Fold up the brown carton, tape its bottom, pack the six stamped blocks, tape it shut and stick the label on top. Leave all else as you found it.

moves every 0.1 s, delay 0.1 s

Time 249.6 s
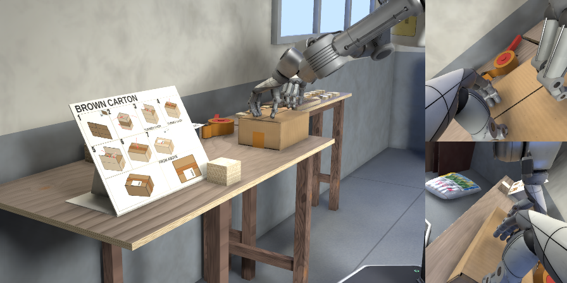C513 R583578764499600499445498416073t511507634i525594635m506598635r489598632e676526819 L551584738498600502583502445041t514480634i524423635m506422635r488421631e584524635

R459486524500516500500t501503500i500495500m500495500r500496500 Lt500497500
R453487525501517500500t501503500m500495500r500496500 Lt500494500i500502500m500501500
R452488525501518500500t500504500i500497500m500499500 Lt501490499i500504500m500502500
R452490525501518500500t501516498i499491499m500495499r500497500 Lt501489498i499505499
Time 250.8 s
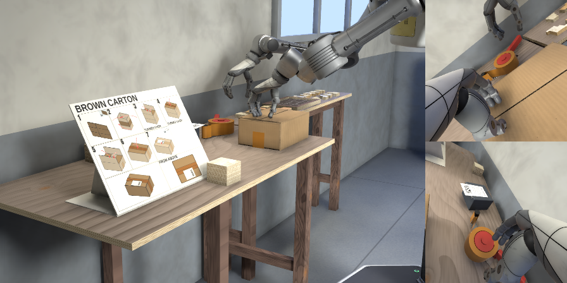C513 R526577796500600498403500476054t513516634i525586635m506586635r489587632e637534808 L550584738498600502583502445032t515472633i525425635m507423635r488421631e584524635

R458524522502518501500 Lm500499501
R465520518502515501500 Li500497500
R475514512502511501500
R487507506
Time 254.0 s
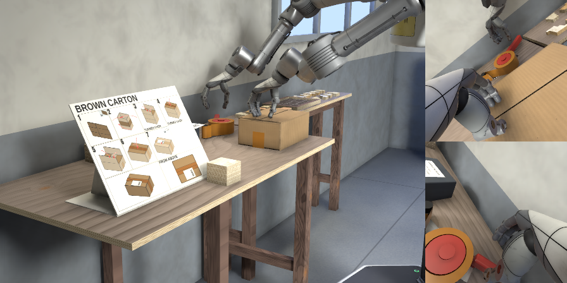C513 R505589807500600500400500506054t513516634i525587635m506586635r489587632e598482813 L550584738498600502583503445034t515473633i525422635m507423635r488421631e584524635

hold
R501507500
R501515500
R501523499500499500500
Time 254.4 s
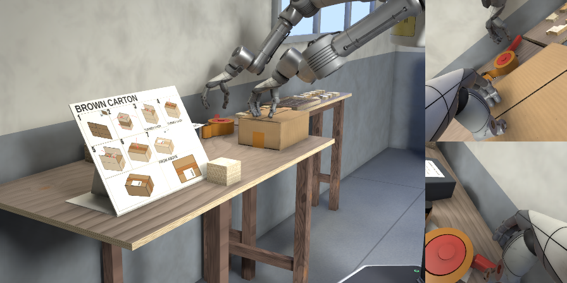C513 R505590807500600500400500506054t513516634i525587635m506586635r489587632e597483812 L550584738498600502583503445034t515472633i525422635m507422635r488421631e584524635

R500528499
R501527499
R501522500
R501515499
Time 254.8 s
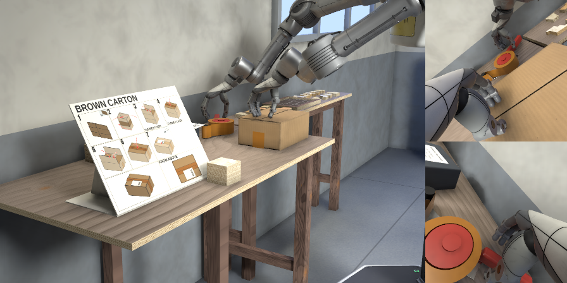C513 R505601808500600500400500505054t513516634i525587635m506586635r489587632e597494809 L550584738498600502583503445034t515473633i525422635m507423635r488421631e584524635

R501510498
hold
hold
R501499500
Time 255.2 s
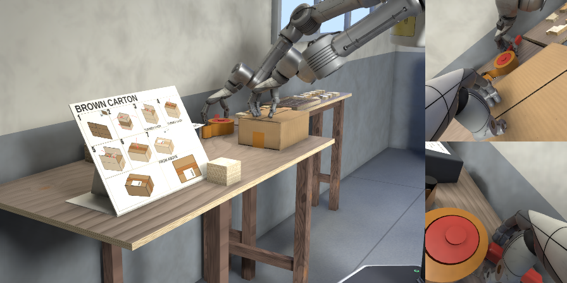C513 R505606807500600500400500505054t513516634i525587635m506586635r489587632e598500807 L550584738498600502583503445034t515473633i525422635m507423635r488421631e584524635

hold
hold
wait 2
R501499498
R501498498
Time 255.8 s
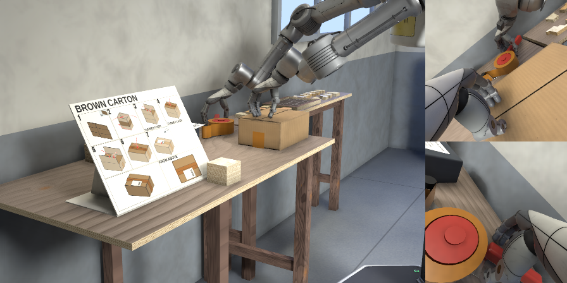C513 R505606808500600500400500505054t513516634i525587635m506586635r489587632e598500807 L550584738498600502583503445034t515473633i525422635m507423635r488421631e584524635

hold
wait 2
Rt501504500i500497500m500497500r500496500
Rt501505500i500495500m500495500r500495500
Rt501505500m500495500r500495500
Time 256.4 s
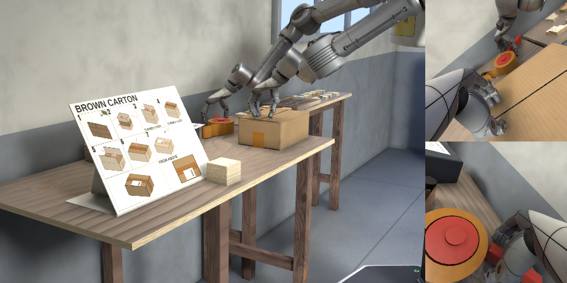C513 R505606807500600500400500505053t513516634i525586635m506585635r489586632e598500807 L550584738498600502583503445034t515473633i525422635m507423635r488421631e584524635

Rt501504500i500495500m500495500r500494500
Rt501504500i500495500m500495500r500494500
Rm500495500r500494500
Rt501504500i500496500m500495500r500494500
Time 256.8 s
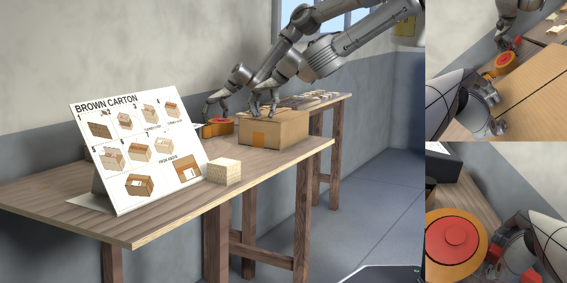C513 R505606807500600500400500505040t514522634i525579635m506579635r489578632e598500807 L550584738498600502583503445034t515473633i525422635m507423635r488421631e584524635

Rt501504500i500496500m500495500r500494500
Rt501504500i500496500m500495500r500494500
Rt501504500i500496500m500495500r500494500
Rt501504500i500496500m500495500r500494500
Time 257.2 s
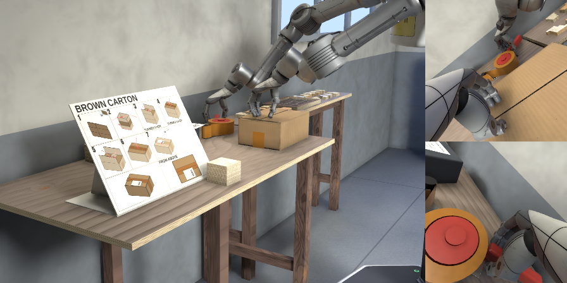C513 R505606807500600500400500505030t515527634i525574635m506572635r489570632e598500807 L550584738498600502583503445034t515473633i525422635m507423635r488421631e584524635

Rt501504500i500496500m500495500r500499499
Rt501504500i500496500m501495500
Rt501504500i500496500m501495500
Rt500499500i500496500m500500499
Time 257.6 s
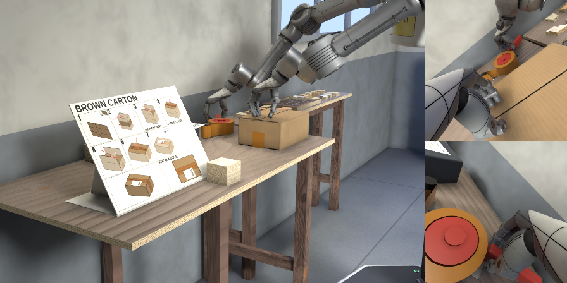C513 R505606807500600500400500505021t515531634i525569635m506567636r489567631e598500807 L550584738498600502583503445034t515473633i525422635m507423635r488421631e584524635

Ri500495500
Rt501506499i500498500m500496499
Rt502519495i499493497m500493498r500499500
Rt503529490i498488495m500491497r500498499
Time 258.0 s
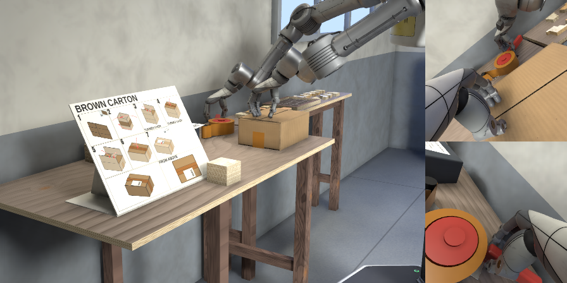C513 R504606807500600500400500505020t515530634i525566636m507566635r489568631e598499807 L550584738498600502583503445034t515473633i525422635m507423635r488421631e584524635

Rt503531488i498485494m499490496r500497499
Rt503530489m499489496
Rt503529489
Rt503529489
Rt503529488
Rt503529488
Rt503529489m500489495
Rt503529489
Rt503529489
Rt503529489m499489495
Rt503529489
Rt503529489
Rt503529489
R502495498502500500500t503529489
R501489498506500500500t503529489
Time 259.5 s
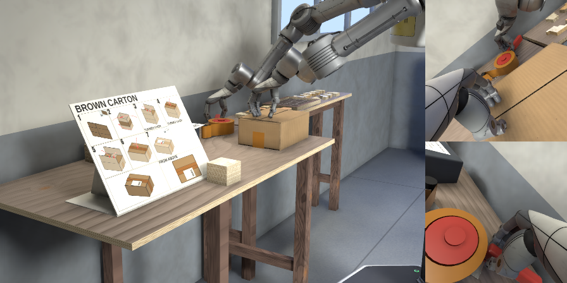C513 R505606808500600500400500505016t516533634i525566635m507565636r489566630e598500807 L550584738498600502583503445034t515473633i525422635m507423635r488421631e584524635

R500481497511500499500t503529489
R500472496515500499500t503529489
R501468495518500499500t503529489i498486495m499489495
R502467496520500498500t503529489e479463490
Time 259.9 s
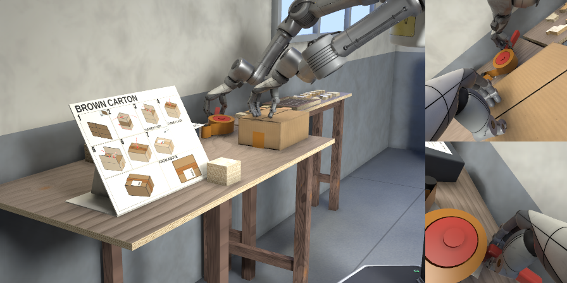C513 R504600807500599514400499504016t516533634i525565635m507565635r489566630e595491808 L550584738498600502583502445034t515473633i525422635m507423635r488421631e584524635

R502469497520500498500t503529489e481468488
R501471497519500498500t503529489r500499500e485478489
R501473496519498498500t503529489e490488492
R501476496519494498500t502529489e496494496
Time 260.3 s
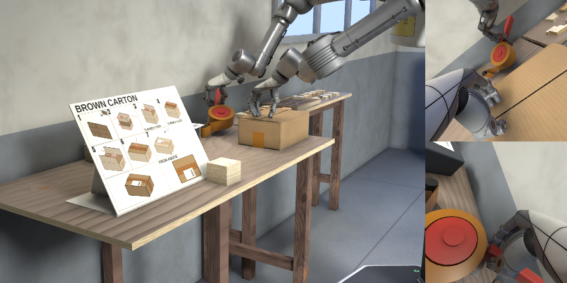C513 R505587807500591541400498504016t516533634i524566635m506565635r489565630e590478806 L550584738498600502583503445034t515473633i525422635m507423635r488421631e584524635

R502478496517491499500t502529489
R502481497516490500500t502529489
R502484497515488501500t502529489e502499502
R503487497513487501500t502529489e506504506
